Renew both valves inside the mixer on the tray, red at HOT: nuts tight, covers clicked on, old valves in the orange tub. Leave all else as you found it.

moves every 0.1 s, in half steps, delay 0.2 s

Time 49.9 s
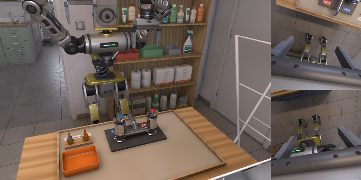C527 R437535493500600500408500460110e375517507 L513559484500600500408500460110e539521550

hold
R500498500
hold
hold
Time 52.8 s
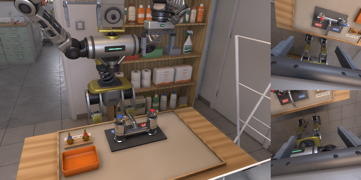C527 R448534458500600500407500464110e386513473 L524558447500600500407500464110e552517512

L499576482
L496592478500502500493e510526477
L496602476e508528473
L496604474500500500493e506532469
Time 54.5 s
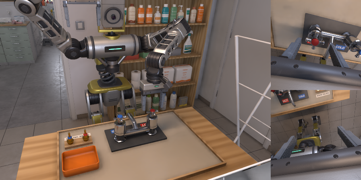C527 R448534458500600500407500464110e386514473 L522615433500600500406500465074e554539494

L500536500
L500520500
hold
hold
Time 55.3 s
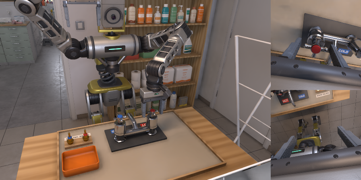C527 R448534458500600500407500464110e386514473 L522624433500600500406500465074e555543492

L500500500500500500490
L500500500500500500490
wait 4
L502478502
L510458503e503478512
L543472509e522484522
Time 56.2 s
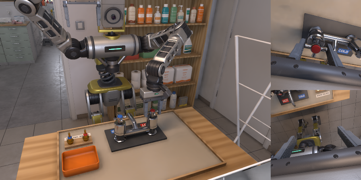C527 R448534458500600500407500464110e386514473 L522624433500600500406500465055e555543492

L577500514e548510528
L589534515e560534529
L581558514e552546520
L567576513e543558513
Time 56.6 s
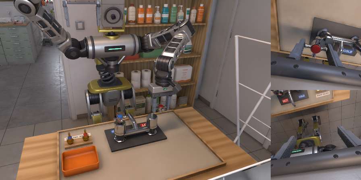C527 R448534458500600500407500464110e386514473 L534620436500600500406500465055e561541497

L555586510e533560507
L547588508500500500500e522556502
L539580507e520558504
L522562504e512546501
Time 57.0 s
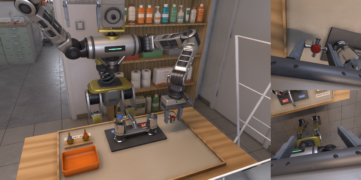C527 R448534458500600500407500464110e386514473 L548638438500600500406500465055e571553500

L508540501e504530498
L500518500e500512498
hold
L498502500
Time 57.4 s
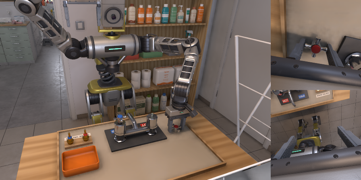C527 R448534458500600500407500464110e386513473 L552650439500600500406500465055e573563500

hold
hold
L500504500
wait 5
L500502502
L500500502500500500519
hold
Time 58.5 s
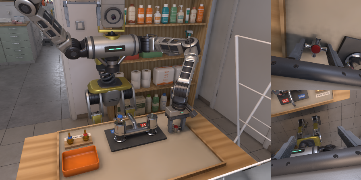C527 R448534458500600500407500464110e386514473 L552650439500600500406500465055e573563500

L500500500
hold
L500496500
L500480500
L498460500
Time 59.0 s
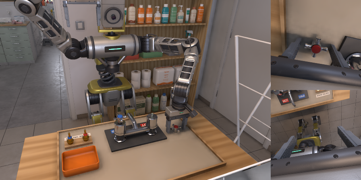C527 R448534458500600500407500464110e386514473 L552650439500600500406500465074e573563500

L492436497
L484420495
L467418495
L451422492500500500497
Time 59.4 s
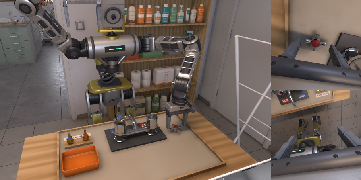C527 R448534458500600500407500464110e386514473 L552644439500600500406500465074e574559502

L439430489e469458482
L431442485
L423464484
L419484484500500500497
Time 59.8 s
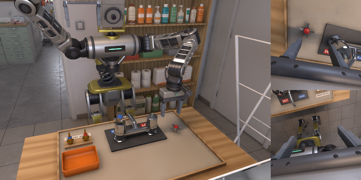C527 R448534458500600500407500464110e386514473 L543626438500600500406500465071e570550501

L431494487
L453496492
L478498496
L494500498
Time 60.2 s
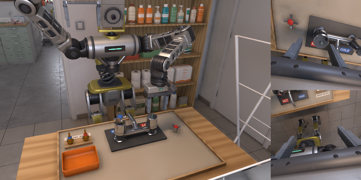C527 R448534458500600500407500464110e386514473 L525619434500600500406500465068e561547494

hold
hold
L500520502
L500542502
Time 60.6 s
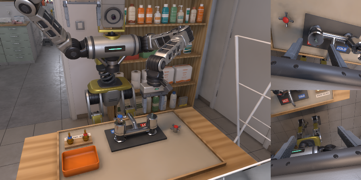C527 R448534458500600500407500464110e386514473 L522619433500600500406500465068e559547493

L500558500
L500564500e495526486
L500554500
L500536500500500500500
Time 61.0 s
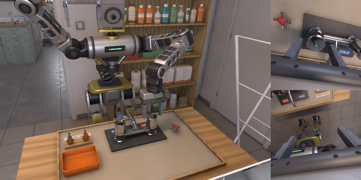C527 R448534458500600500407500464110e386514473 L522628434500600500406500465068e560551492

L500520500
hold
hold
L500498500500500500460
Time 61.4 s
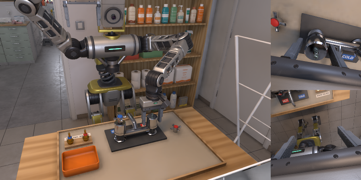C527 R448534458500600500407500464110e386514473 L522635434500600500406500465068e559555490

L500498500500500500460
L500500500500500500460
L500500500500500500490
L500500500500500500490
